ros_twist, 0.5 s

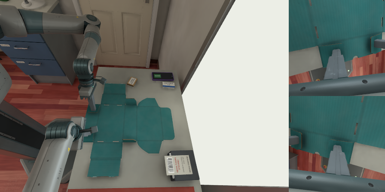R 434 -67 28, 0 30 -95, 0 -95 -30, 0. L 432 78 29, 0 -31 -95, 1 -95 31, 0. Base. Camera 667 -285 713, 7 55 -83, 100 -2 8

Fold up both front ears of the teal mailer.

right_twist: {linear: {x: 0.000, y: 0.000, z: -0.002}, angular: {x: 0.01, y: -0.01, z: 0.00}}
right_gripper: {position: 0.000}
left_twist: {linear: {x: 0.000, y: 0.000, z: -0.003}, angular: {x: 0.00, y: 0.00, z: 0.00}}
left_gripper: {position: 0.000}
cmd_vel: {linear: {x: 0.000, y: 0.000}, angular: {z: 0.000}}
